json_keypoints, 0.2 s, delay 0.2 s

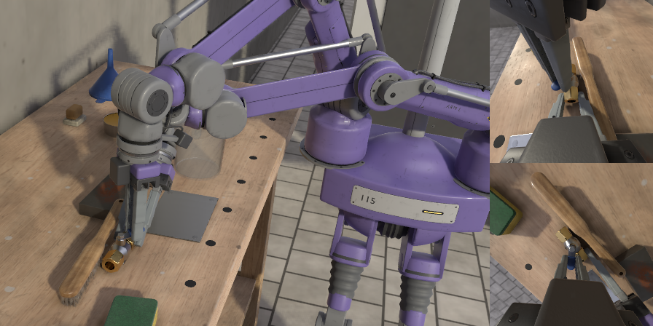R 522 -466 54, 2 -3 -100, -69 -73 1, 14. L 501 -482 21, 72 -2 -69, 1 -100 3, 26. Camera 1329 -148 641, -87 -16 -46, -22 97 9
{"right": {"points": [519.2, -462.2, 174.2, 533.5, -453.6, 54.2, 510.2, -478.2, 54.4]}, "left": {"points": [413.9, -480.3, 104.3, 500.7, -505.3, 22.0, 500.4, -459.5, 20.5]}}

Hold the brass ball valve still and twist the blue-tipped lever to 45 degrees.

{"right": {"points": [520.9, -461.0, 174.3, 530.9, -457.1, 54.3, 516.1, -471.0, 54.3]}, "left": {"points": [413.7, -481.7, 103.6, 500.3, -493.0, 20.8, 500.0, -473.0, 20.1]}}
